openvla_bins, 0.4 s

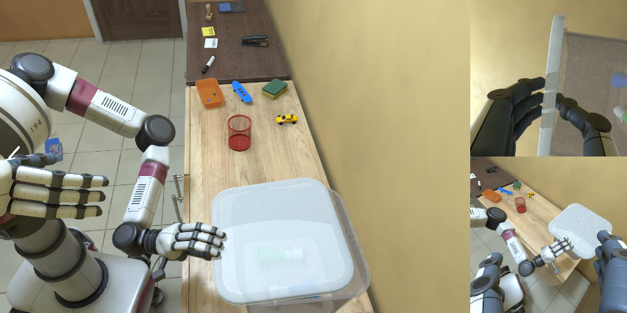R -253 31 499, 59 1 81, 76 34 -56, 126, tips 0 -75 145, 23 74 147, 0 74 147, -23 74 147. L -40 204 740, 94 -2 -35, 27 68 68, 9, tips 0 14 144, 23 -13 147, 0 -13 146, -23 -12 147. Camera 903, -1 -67 -74

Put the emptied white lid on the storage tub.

128 128 128 128 128 128 255 128 128 128 128 128 128 128 128 128 128 128 128 121 128 128 129 112 142 65 128 131 128 128 123 129 128 123 129 128 124 128
